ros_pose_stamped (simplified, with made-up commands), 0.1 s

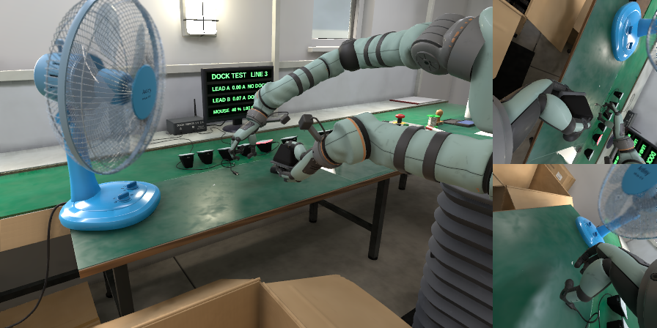R 357 -593 814, 7 2 -100, 100 4 7, 16, tips 14 18 91, 14 57 92, 5 37 62. L 385 -363 895, -19 -98 5, -29 11 95, 38, tips 13 -14 105, 18 -65 105, 3 -65 105. Camera 816 171 1118, -50 -80 -33, -85 53 -1
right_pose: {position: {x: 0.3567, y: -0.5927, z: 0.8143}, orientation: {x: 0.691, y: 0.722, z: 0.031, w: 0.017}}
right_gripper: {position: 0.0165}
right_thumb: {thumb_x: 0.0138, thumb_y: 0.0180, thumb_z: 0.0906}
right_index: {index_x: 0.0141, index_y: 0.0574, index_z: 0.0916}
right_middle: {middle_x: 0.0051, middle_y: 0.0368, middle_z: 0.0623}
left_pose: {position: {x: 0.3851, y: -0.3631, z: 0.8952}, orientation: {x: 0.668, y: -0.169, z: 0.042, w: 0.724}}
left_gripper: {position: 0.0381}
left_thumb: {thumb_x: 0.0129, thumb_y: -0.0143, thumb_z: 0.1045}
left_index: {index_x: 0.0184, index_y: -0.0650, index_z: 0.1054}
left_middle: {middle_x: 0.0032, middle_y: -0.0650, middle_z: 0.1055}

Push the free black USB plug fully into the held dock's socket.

right_pose: {position: {x: 0.3478, y: -0.6325, z: 0.7932}, orientation: {x: 0.701, y: 0.713, z: 0.012, w: 0.006}}
right_gripper: {position: 0.0129}
right_thumb: {thumb_x: 0.0137, thumb_y: 0.0220, thumb_z: 0.0906}
right_index: {index_x: 0.0137, index_y: 0.0563, index_z: 0.0915}
right_middle: {middle_x: 0.0051, middle_y: 0.0368, middle_z: 0.0622}
left_pose: {position: {x: 0.3847, y: -0.3629, z: 0.8953}, orientation: {x: 0.667, y: -0.169, z: 0.042, w: 0.724}}
left_gripper: {position: 0.0236}
left_thumb: {thumb_x: 0.0170, thumb_y: -0.0536, thumb_z: 0.0892}
left_index: {index_x: 0.0172, index_y: -0.0378, index_z: 0.0974}
left_middle: {middle_x: 0.0034, middle_y: -0.0497, middle_z: 0.1011}
